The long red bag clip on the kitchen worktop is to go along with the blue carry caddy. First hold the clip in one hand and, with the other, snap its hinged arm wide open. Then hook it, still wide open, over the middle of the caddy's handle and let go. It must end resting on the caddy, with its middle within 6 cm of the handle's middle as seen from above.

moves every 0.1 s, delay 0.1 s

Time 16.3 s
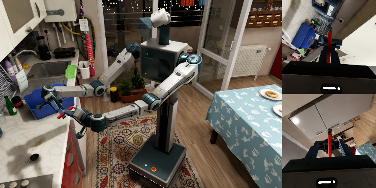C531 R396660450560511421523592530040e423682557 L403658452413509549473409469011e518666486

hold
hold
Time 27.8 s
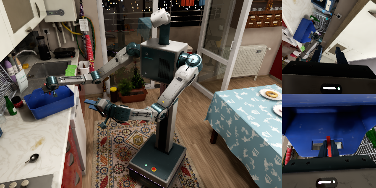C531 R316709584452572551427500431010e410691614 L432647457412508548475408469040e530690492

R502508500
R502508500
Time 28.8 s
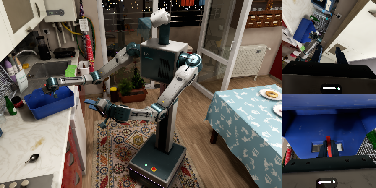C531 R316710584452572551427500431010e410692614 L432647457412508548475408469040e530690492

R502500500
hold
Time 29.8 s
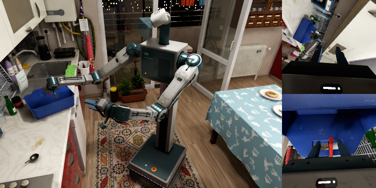C531 R318706582452571551427499431050e410692613 L432647457412508548475408469040e530690492

R512448483
R507447487
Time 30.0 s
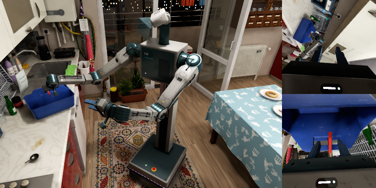C531 R320698579451571550427499431050e409690610 L432647457412508548475408469040e530690492

R502452493
R499463497
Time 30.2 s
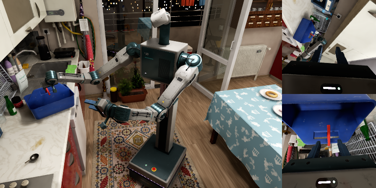C531 R321692577451571550427499431050e408689609 L433647457412508548475408469040e530690492

R499478500
R500490500500500500500
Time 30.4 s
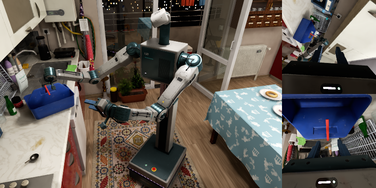C531 R320686577452572550427499431050e407686607 L432647457412508548475408469040e530690492

hold
R502499500
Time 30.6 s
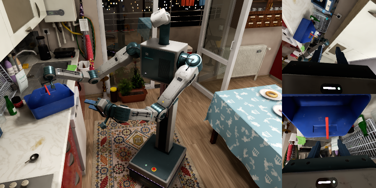C531 R320685577452572550427499431050e406685606 L432647457412508548475408469040e530690492

hold
hold
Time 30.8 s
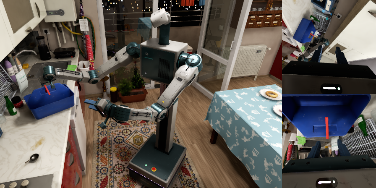C531 R320685576452572550427499431050e406685606 L432647457412508548475408469040e530690492

hold
hold
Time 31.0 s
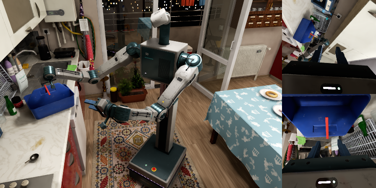C531 R320685576452572550427499431050e406685606 L432647457412508548475408469040e530690492

hold
hold
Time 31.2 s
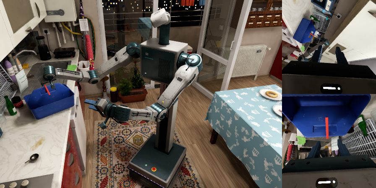C531 R320685576452572550427499431050e406685606 L432647457412508548475408469040e530690492

hold
hold
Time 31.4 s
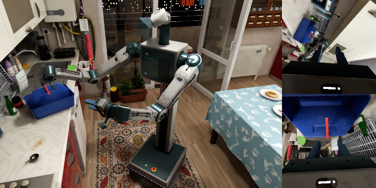C531 R320685576452572550427499431050e406685606 L432647457412508548475408469040e530690492

done
